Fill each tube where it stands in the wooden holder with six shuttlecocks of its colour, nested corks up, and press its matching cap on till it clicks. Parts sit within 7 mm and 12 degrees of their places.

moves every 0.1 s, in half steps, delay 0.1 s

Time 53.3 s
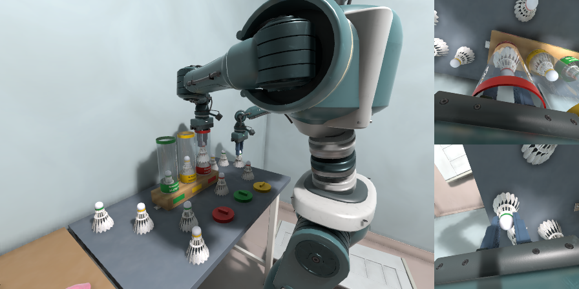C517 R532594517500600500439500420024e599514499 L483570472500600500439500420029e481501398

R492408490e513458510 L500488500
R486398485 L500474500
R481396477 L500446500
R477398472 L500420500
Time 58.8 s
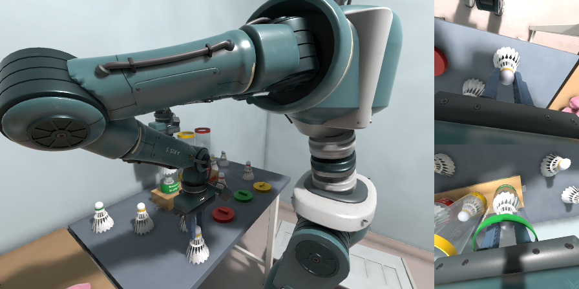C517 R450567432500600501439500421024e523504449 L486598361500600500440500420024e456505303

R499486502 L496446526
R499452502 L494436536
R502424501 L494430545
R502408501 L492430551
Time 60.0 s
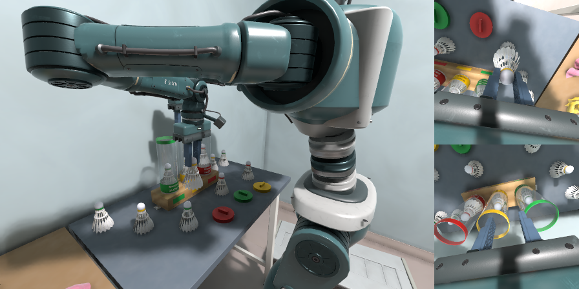C517 R469543443499600501439500421044e536496475 L481558391494600504439500421024e449489324

R593522554498500496500 L488444565506500506500
R592530553 L489444568506500506500
R590536552 L489446568505500508500
R587540550 L488448570506500509500
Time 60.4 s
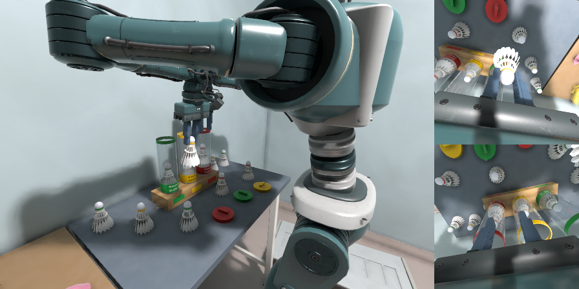C517 R489548455499600500439500421044e555500490 L478545406490599508439500420024e448483335

R585544549 L487450572506500509500
R581550547498500499500 L486450573508500507500
R579554548 L486454573506500506500
R578558545 L487458576505500508500
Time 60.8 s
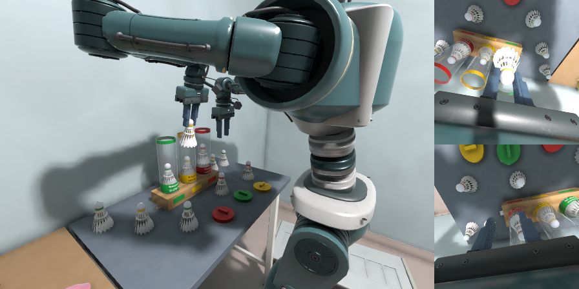C517 R508557466499600500439500421044e575504499 L475534422484598512439500420024e450477348

R576562544 L486464578506500509500
R572564543 L486470578506500509500
R568566541498500499500 L486478573506500506500
R564564537 L490492564504500505500
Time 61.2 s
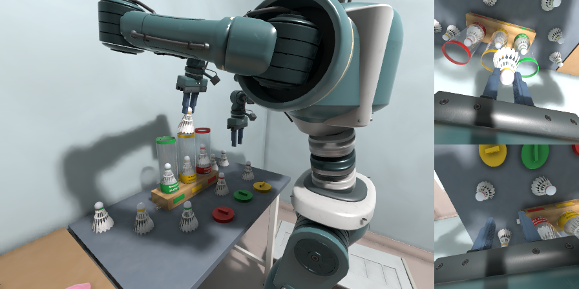C517 R525571476500600500439500421044e594507501 L472526438479596516439500420024e454474361

R558560532 L492504549
R545550527 L496514526
R533536520 L498520508
R517520510 L498514499
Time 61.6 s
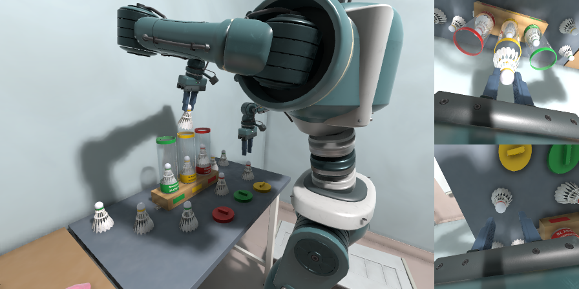C517 R537584483500600500439500420044e607508500 L471526449477596517439500420024e457474369

R505506503
hold
hold
R499522502e498518499 L500516500e502516501
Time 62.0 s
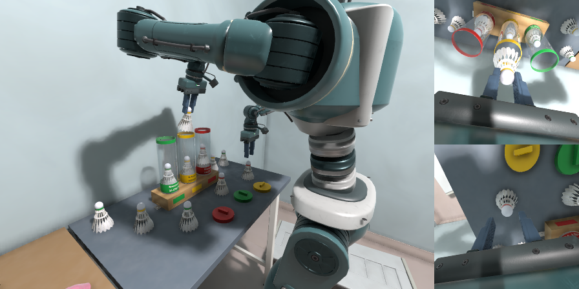C517 R540586484500600500439500420044e609509500 L471528449477596517439500420024e457475369

R496546502 L501530498502500501500
R496552502499500502500 L505524496
R497542501499500502478 L510512492
R501532498 L510512492
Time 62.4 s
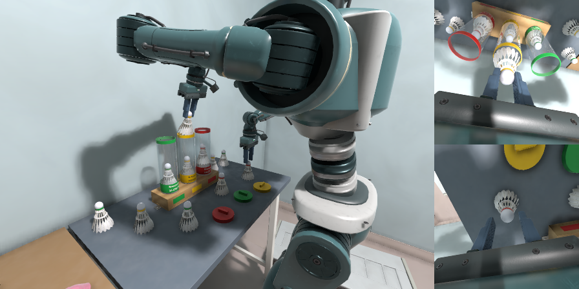C517 R539595485500600500439500421043e608513499 L471532449476595518439500420024e457478368

R500518500 L503518499498500499500
R500508500 L494530506492500490500
R500504500500500500497 L487542511485500482500
L480554514481500474500
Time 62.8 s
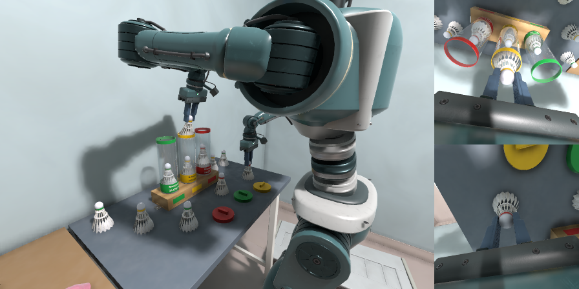C517 R539598485500600500439500420024e607515499 L471538449481597514440500420024e457480369

R500500500500500500497 L480566514480500471500
R500494500 L485580510485500479500
R500484500 L491590506490500489500
R497466498 L496590502
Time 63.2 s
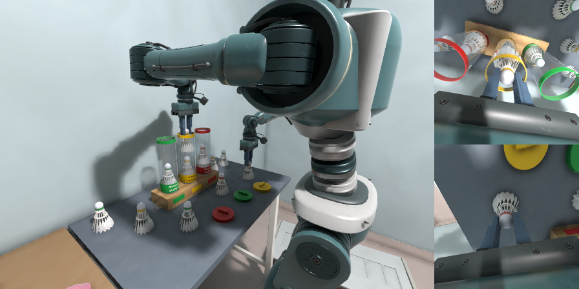C517 R539598485500600500439500420024e607515499 L468553451498600501440500420024e459490375

R494454499 L498580499500500500500
R489444498 L500556500
R486438496 L500532500
R484436495 L500514500
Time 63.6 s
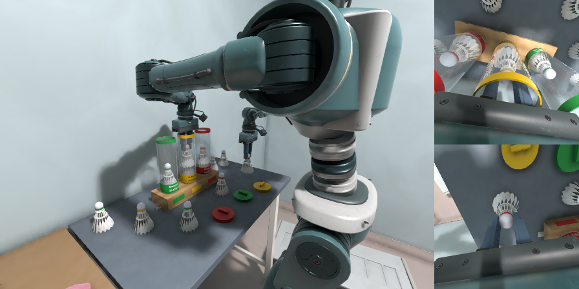C517 R537587484499600500439499420024e608511500 L467568451499600500440500420024e461499377

R481436496502500501500 L500504500500500500510
R480436495503500502500 L500500500500500500507
R477438495503500502500 L500498500
R475440494502500504500 L500490500
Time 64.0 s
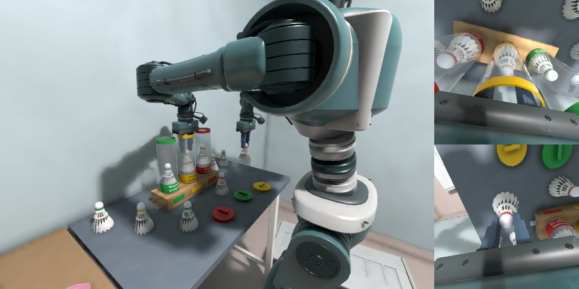C517 R533572483498600501439500420024e606508501 L467569451499600500439500420031e461500377

R473440495504500505500 L500474500
R473440495504500505500 L500446500
R472440492504500505500 L500420500
R469440493506500506500 L500406500
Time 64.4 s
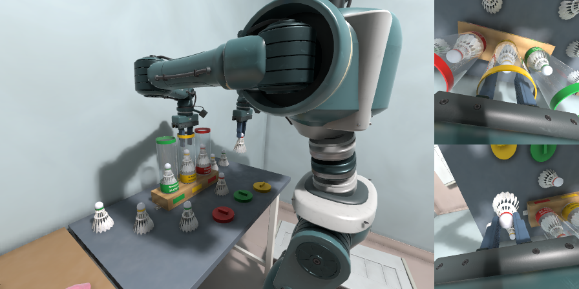C517 R527559482495600504439500421024e602504502 L467561451499600500439500420031e460497377

R467442492506500506500e469476505 L502410497500500500513
R465444493505500508500 L504440474
R465444493505500508500 L505472449
R461446491506500506500 L508498428
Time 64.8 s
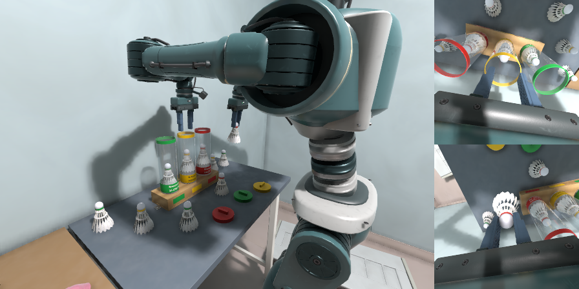C517 R520546480489599508439500421024e596500503 L468545448499600501439500420044e458488374

R459446491506500506500 L511512416499500497500
R457450490505500508500 L513530409
R455452489505500508500 L514546411
R451456489506500509500 L513560417
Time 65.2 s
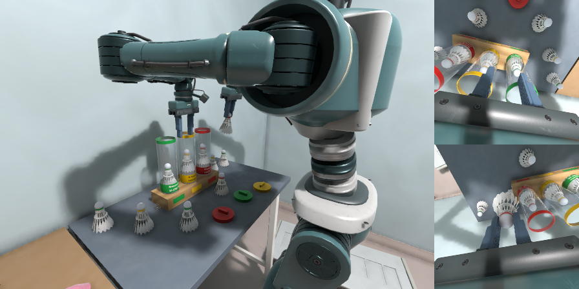C517 R511535478484598512439500420024e587496502 L470549429500600501439500420044e451489358

R446458489506500509500 L510568422
R443464486506500506500 L509574426e491524441
R441470485506500506500 L510576429
R441482485505500508500 L510578433
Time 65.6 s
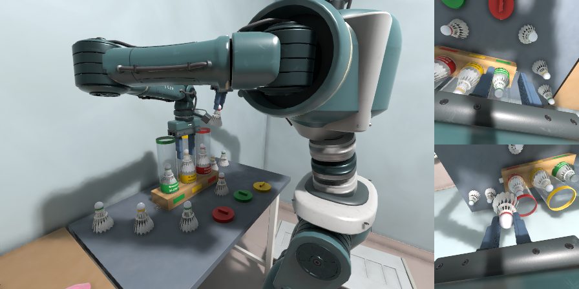C517 R499526475480597516439500420024e575492500 L473564412500600501440500420044e448494343

R443490486 L509578435
R452498487501500503500 L508574437
R462504489 L507566441
R481514493 L507550453
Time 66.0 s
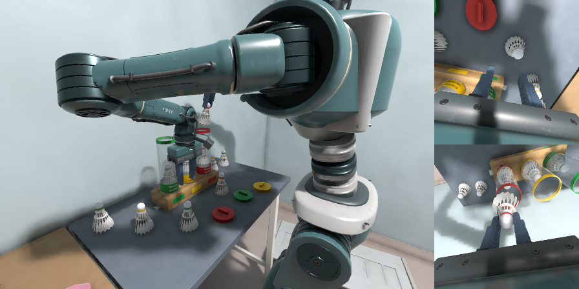C517 R487524472477596517439500421024e565490496 L475581398500600500440500420044e448502332

R497520498 L506534464
R502514501 L502518480
hold
hold
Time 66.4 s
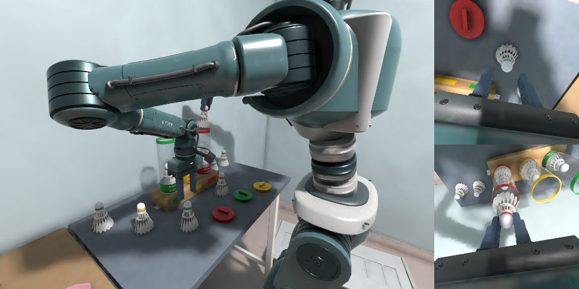C517 R486527472477596517439500421024e563492496 L476587392500600500440500420044e449505326

hold
R500500500
hold
hold
L499500502
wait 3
R497516501 L501522498
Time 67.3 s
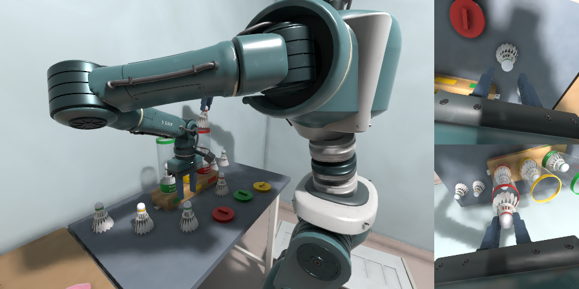C517 R486527472476596517439500421024e563492496 L476587392500600500440500420044e449505326

R498530499 L501544498498502499500
R503526495 L499550497
R510514492 L498544499500500500477
R509512494 L500532500
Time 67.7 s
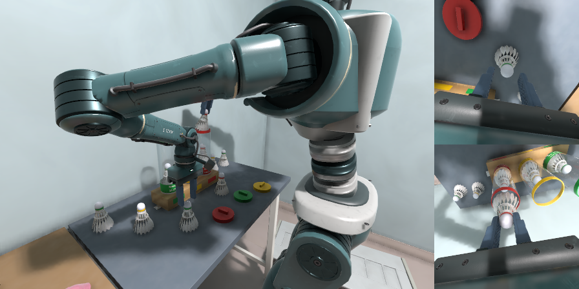C517 R486532471477596517439500421024e563494496 L476594392501600500439500421044e450509328

R503516499499500497500 L502518501
R492528505492500490500 L500508500
R485540510485500482500
R480556514481500474500
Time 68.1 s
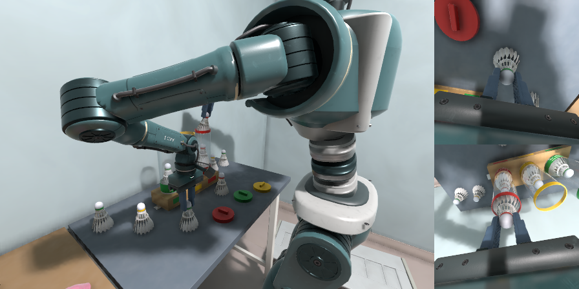C517 R486536471479597515439500421024e563496496 L476599392500600500439500421024e450511329

R479566515482500473500 L500500500
R484578511486500480500 L497494501500500500497
R491584506491500488500 L495484504
R498576503 L495472509
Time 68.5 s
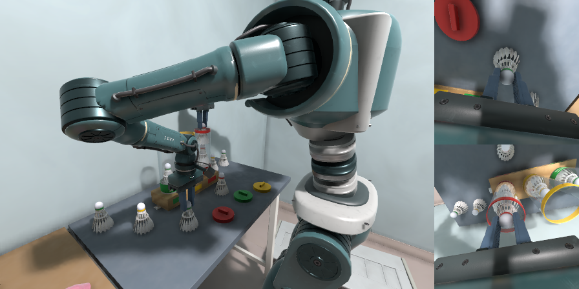C517 R482550474498600502439500421024e556501491 L475598392500600500439500421024e450511328

R499560502 L491462511
R499540502 L490454513
R498524499 L488446512
R500510500500500500500 L490444513e495464501
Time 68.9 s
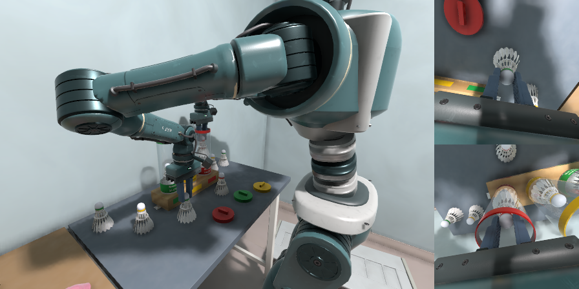C517 R482564474500600500439500421024e555507490 L474591394500600500439500421024e449507328

R500504500500500500507 L490444513e495464504
L491446511e497474501
L492446509
L494444510
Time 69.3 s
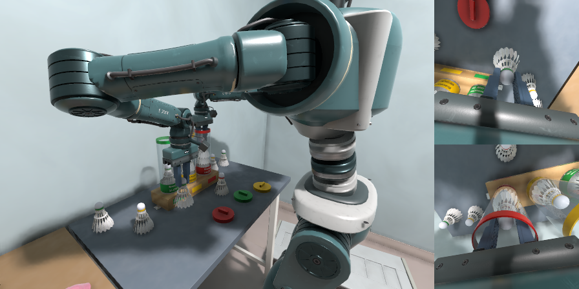C517 R482565474500600500439500421031e555508489 L471578397500600500439500421024e449500328

R500494500 L494442510
R500480500 L494442510501500503500
R500460500 L494444510502500504500
R500434500 L494444510502500504500
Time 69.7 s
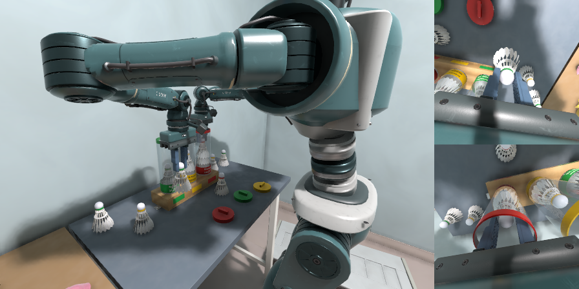C517 R482563474500600500439500420031e555507489 L470566399499600500439500421024e448495328

R502418501 L494444510504500505500
R500428500 L496444511506500506500
R502452504500500500513 L494444513505500508500
R512472523 L493444515505500508500
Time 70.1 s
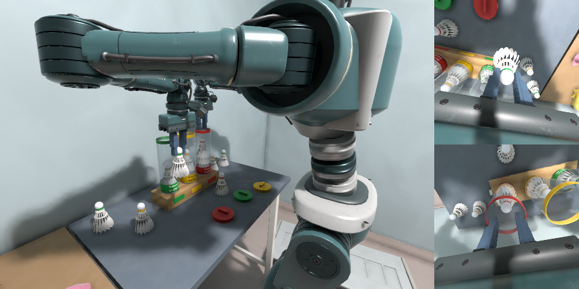C517 R482548474500600500439500421031e555500491 L469553401496600504439500421024e448490328

R522484548500504500500 L492444516505500508500e501468505
R531498568500506500500 L492444521506500509500
R537512581500508500500 L491446523506500509500
R540530585500510500500 L486450527508500510500
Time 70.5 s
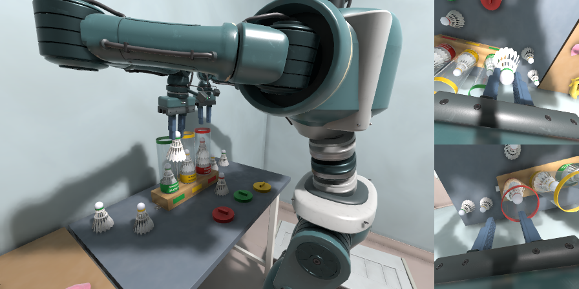C517 R486544483499600500438500422044e560498494 L467541405489599508439500421024e448484329

R540544585500510500500 L485454533508500510500
R539556579501510498500 L481460540508500510500
R536566576501512498500 L479466543506500509500
R532572571500512500500 L477472547505500508500
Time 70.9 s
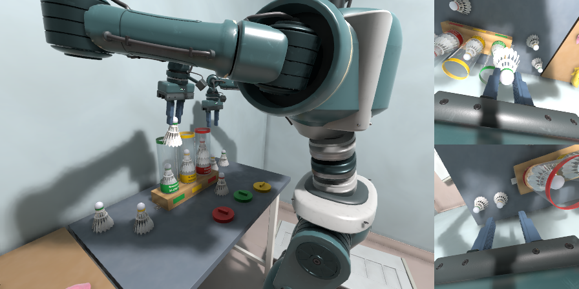C517 R495553501500600500432500427044e570501498 L464531412482597514439500421024e449479333

R530574567500510500500 L474480550505500508500
R529578564500508500500 L473488549504500505500
R528578561502508501500 L475494546502500504500
R528574559502506501500 L480498537
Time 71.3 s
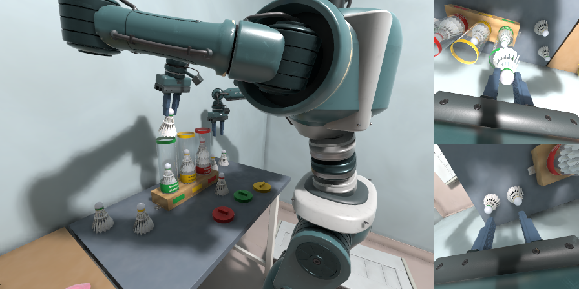C517 R502569516500600500426500432044e574507498 L458526422478596517439500421024e449477341

R525566555 L485502528
R520550547 L491510515
R514534534 L497518505
R507516519 L500514500
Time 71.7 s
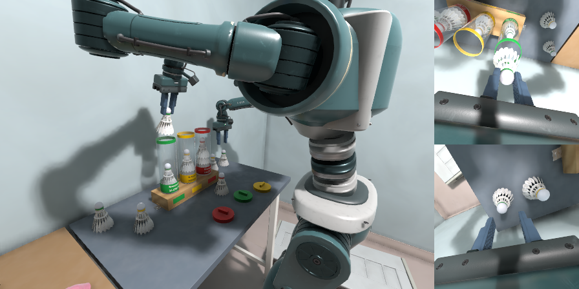C517 R509584528500600500424500434044e574513497 L455527429477596517439499421024e450478346

hold
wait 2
R500500500
hold
R502514497 L500508500
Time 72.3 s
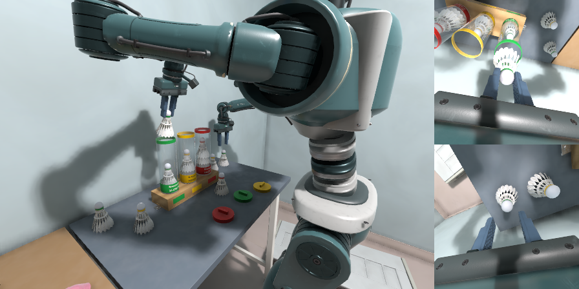C517 R510586531500600500425500434044e574513497 L455528429477596517439499421024e450479346

R504536489500502500500 L498522499e499502497
R506550487 L500528496
R502550492 L510518492502500501500
R500538500500500500478 L512512491
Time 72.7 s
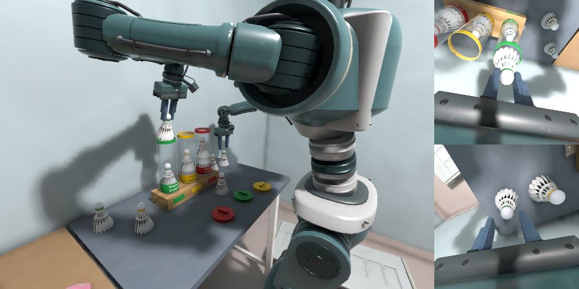C517 R510593529500600500424500435044e574516496 L455532428477596517439499421024e449479346

R500524500 L505512496
R500512500 L496522502495500492500
L490534508489500484500
L483548513483500478500
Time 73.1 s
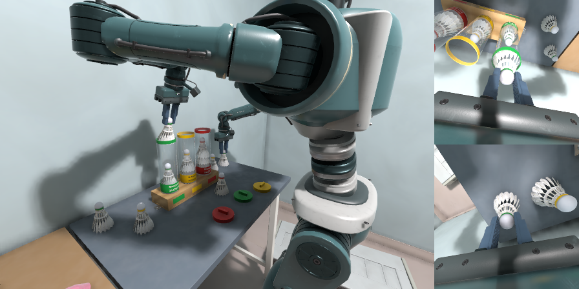C517 R511599529500600500424500435024e572519494 L456536427478596517439500421024e449481345

L480562514479500473500
R500494500500500500496 L483574513482500475500
R503480499 L489586507487500483500
R505458496 L493590503
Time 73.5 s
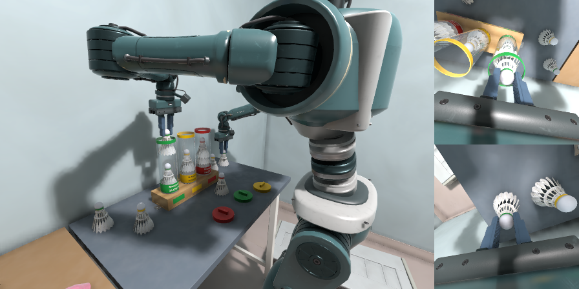C517 R510598529500600500424500435024e572519494 L452549430496600503439500421024e450488353

R508436491 L499586502498500499500
R507416485 L500568500
R504402481 L500544500
R502396478 L500522500
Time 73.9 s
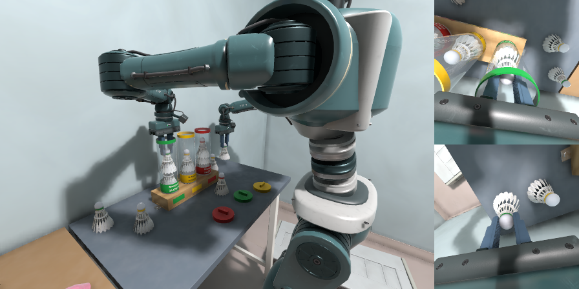C517 R512585527500600501424501435024e579513498 L451567431500600500439500421024e451497357

R499396471 L500508500
R493398465 L500502500500500500507
R488400462
R480404455500498500500 L500494500
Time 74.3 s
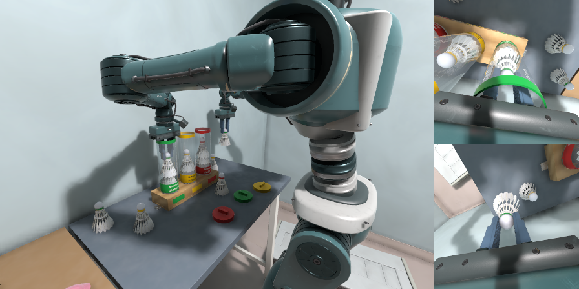C517 R511562521500600501424500435024e583504501 L451570431500600500439500421027e451499357

R474410447503496502500 L500484500
R466418440504494505500 L500462500
R460424434505494508500 L500432500
R455434428505494508500 L500410500
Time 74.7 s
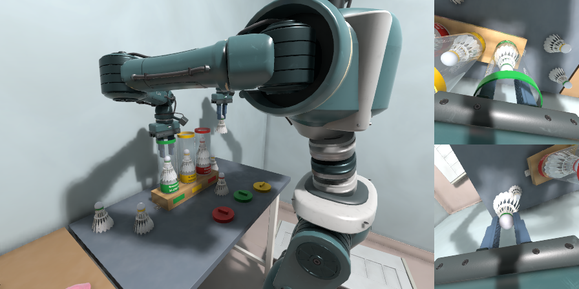C517 R505542510498600503426500433024e580497501 L451566431500600500439500421031e451497357

R449444425508492507500 L501404498
R445452420508492507500 L487422490500498500513
R443460416506492509500 L469458474
R440470414508492510500 L449488460501496498500
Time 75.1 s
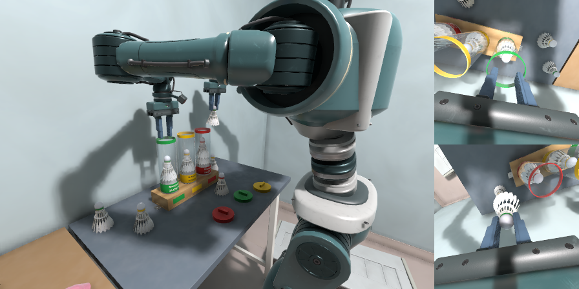C517 R494529493492599508429500429024e570492499 L450547430499600500440500420036e450488355

R439478412508492510500 L436504447498492499500e491498453
R440484410506492509500 L428520440498490499500e492504451
R440488410505492508500 L426536441500490500500e494514452
R441494413506494506500 L427552442500490500500e496520456
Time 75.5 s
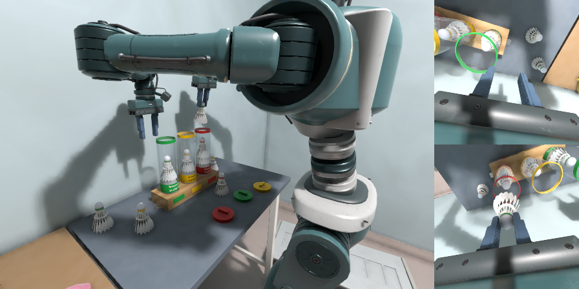C517 R481523474485598513434500425024e557488492 L437547419500600500444500417044e448488345

R440498410506494506500 L433560445500488500500e496524467
R441500408505494508500 L438568448500488500500
R443502409505496508500 L441574450500490500500
R444506410504496505500 L444576454500490500500
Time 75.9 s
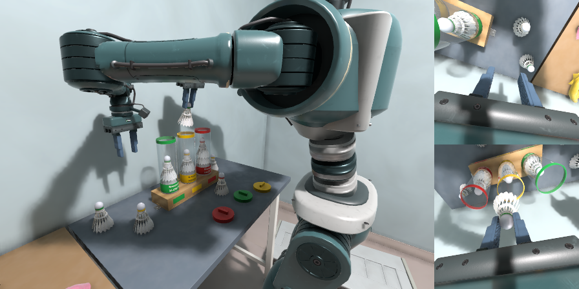C517 R467523454480597516437500422024e542486481 L422560407501600500451500413044e448493337

R447508414 L445578455499490502500
R455508424501498503500 L447576456
R464506436 L449572460500496500500
R476510458 L457558467
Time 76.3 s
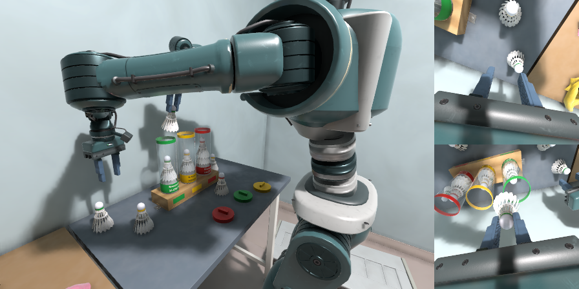C517 R456524435478596518439500421024e530485466 L410577397500600500457500410044e448501336

R490518482 L465542472
R498518499 L478524482
R502510501 L491510492
hold
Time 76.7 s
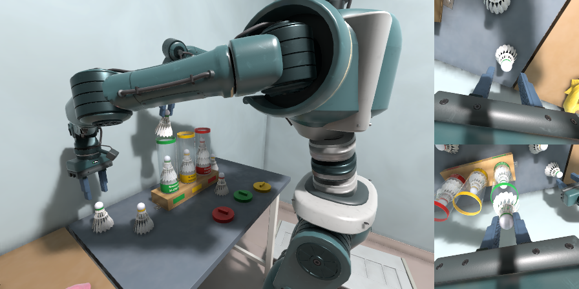C517 R453527430477596518439500421024e527486461 L402587391501600500458500409044e449507338

hold
hold
R503504502
R506508501502500501500
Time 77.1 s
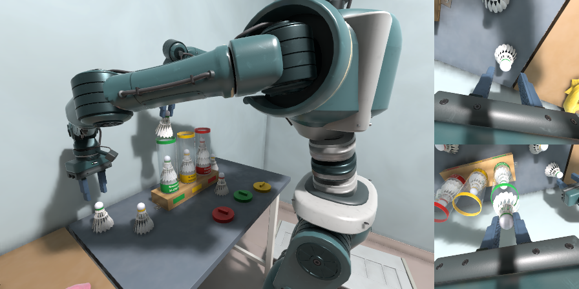C517 R453528430477596518439500421024e527486461 L402587391501600500458500409044e449507338

R504516500
R503522499
R507518497
R511512493
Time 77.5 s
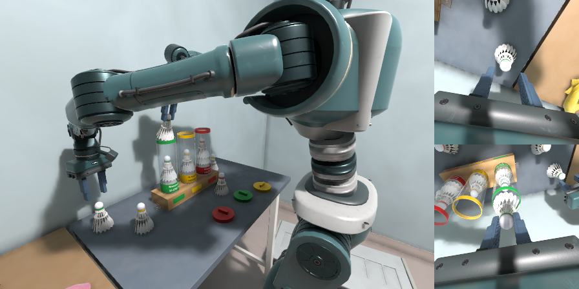C517 R454531430476595519439500421024e528488462 L402587391501600500458500409044e449507338

R509512494
R502518497498500499500
R491528504492500490500
R484540511485500482500
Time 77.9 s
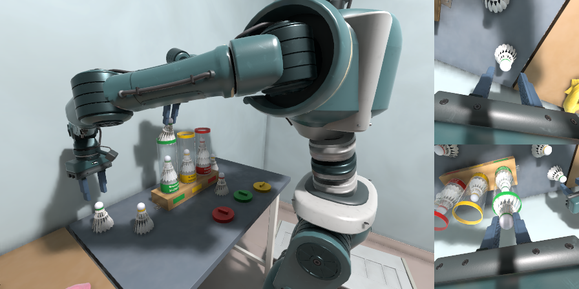C517 R455535429477596518439500421024e528490463 L402587391501600500458500409044e449507338

R480552514482500475500
R478564513481500474500 L500504500
R484576511485500479500 L500524504501502503500
R490584508491500488500 L499546506
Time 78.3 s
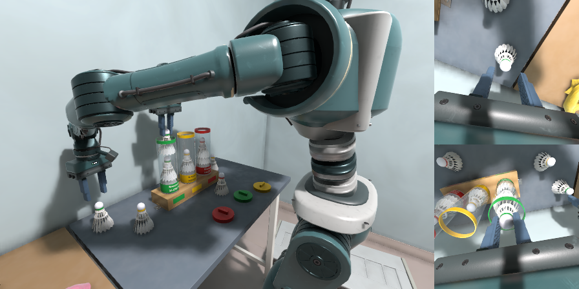C517 R451548432496600504439500421024e524495456 L402588391500600500458500409044e449507338

R495576504 L500552504
R497560501 L501546503500500500478
R498540499 L502532501
R500524500 L500518500
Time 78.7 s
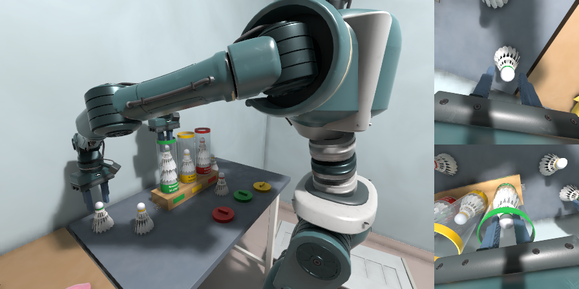C517 R450563432499600501439500421024e523503450 L402598392500600500457500410038e451513343

L500508500
R500502500500500500510
R500500500500500500507 L500500500500500500496
hold
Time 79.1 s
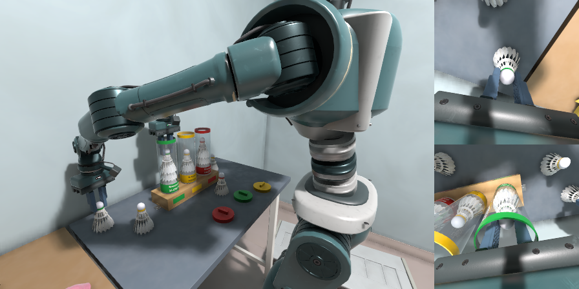C517 R450565432499600501439500421030e523505450 L402600392499600500457500410024e451514344

hold
L500498500
L503486499
R500498500 L504472500
